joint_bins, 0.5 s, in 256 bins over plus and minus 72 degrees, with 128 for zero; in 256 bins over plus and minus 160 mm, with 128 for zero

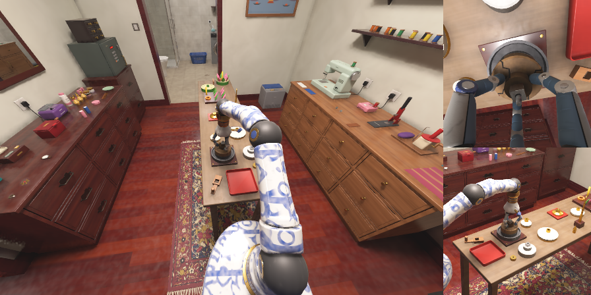R joints 1 56 29 58 -24 73 -120, 626 129 899, -1 1 -100, -81 58 1, 48, tips 0 -32 146, 28 16 146, -27 16 147. Torso joints 478. Base. Head -1 46. Camera -11 150 1508, 71 -1 -70, -2 -100 0

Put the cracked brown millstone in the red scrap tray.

128 128 128 128 128 128 128 43 128 149 118 102 113 112 155 113 111 128 128 128 128 128 128
